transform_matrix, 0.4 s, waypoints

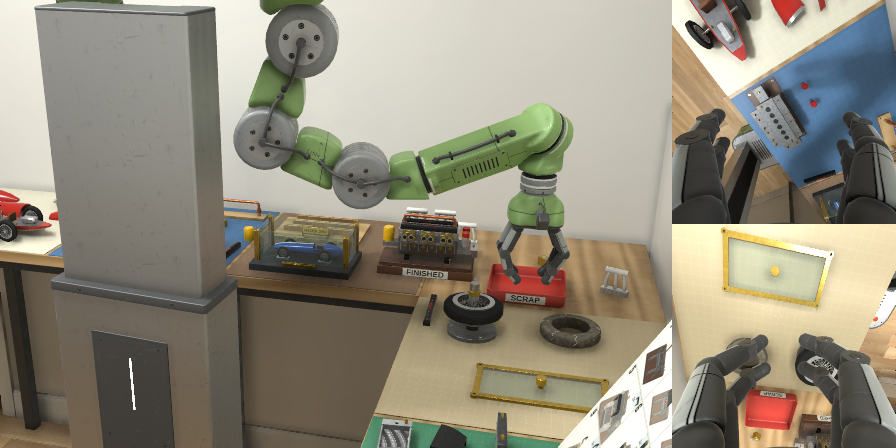R 204 -569 168, 0 1 -100, -27 96 1, 33, tips 18 -25 147, 18 25 147, -18 24 146, -18 -24 146. L 481 506 208, 0 0 -100, 90 -44 0, 126, tips 18 74 147, 18 -74 147, -18 -74 147, -18 74 147. Base. Camera -1172 -695 733, 89 31 -34, 33 -94 0
right matrix: -0.962 -0.275 0.001 0.204 -0.275 0.962 0.007 -0.569 -0.003 0.006 -1.000 0.168; gripper: 0.033; thumb: 0.018 -0.025 0.147; index: 0.018 0.025 0.147; middle: -0.018 0.024 0.146; ring: -0.018 -0.024 0.146
left matrix: 0.441 0.897 0.001 0.481 0.897 -0.441 -0.005 0.506 -0.004 0.003 -1.000 0.208; gripper: 0.126; thumb: 0.018 0.074 0.147; index: 0.018 -0.074 0.147; middle: -0.018 -0.074 0.147; ring: -0.018 0.074 0.147
base: 0.000 0.000 0.000

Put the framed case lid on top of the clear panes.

right matrix: -0.996 -0.094 -0.006 0.126 -0.094 0.996 0.001 -0.607 0.006 0.002 -1.000 0.137; middle: -0.018 0.024 0.147; ring: -0.018 -0.024 0.147
left matrix: 0.441 0.897 0.001 0.481 0.897 -0.441 -0.004 0.506 -0.003 0.003 -1.000 0.209
